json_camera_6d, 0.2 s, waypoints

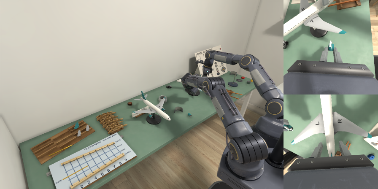R 520 -123 1522, -9 83 55, 24 -52 82, 55. L 404 -11 1423, 40 42 81, 59 56 -58, 18. Base. Camera 848, -1 -85 -53
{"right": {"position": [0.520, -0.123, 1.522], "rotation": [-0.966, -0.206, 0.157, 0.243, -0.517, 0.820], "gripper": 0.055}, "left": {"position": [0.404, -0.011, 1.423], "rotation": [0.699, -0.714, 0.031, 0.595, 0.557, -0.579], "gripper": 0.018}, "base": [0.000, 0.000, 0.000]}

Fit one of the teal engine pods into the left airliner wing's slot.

{"right": {"position": [0.518, -0.105, 1.532], "rotation": [-0.966, -0.207, 0.156, 0.243, -0.517, 0.821], "gripper": 0.055}, "left": {"position": [0.404, -0.011, 1.423], "rotation": [0.699, -0.714, 0.031, 0.595, 0.557, -0.579], "gripper": 0.012}, "base": [0.000, 0.000, 0.000]}
